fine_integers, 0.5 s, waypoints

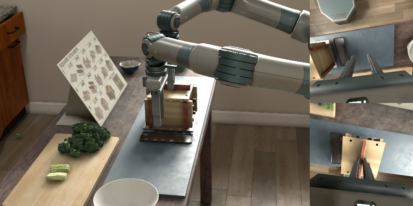R 653 0 160, 0 0 -100, 1 -100 0, 12. L 643 288 165, 0 0 -100, 0 100 0, 46. Base. Camera 303 1793 976, 20 -88 -44, -98 -20 -5
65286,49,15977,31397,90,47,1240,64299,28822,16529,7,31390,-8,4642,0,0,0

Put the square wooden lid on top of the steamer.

65324,44,15516,31396,78,51,2240,64289,28832,16537,6,31390,8,4642,14,1,0
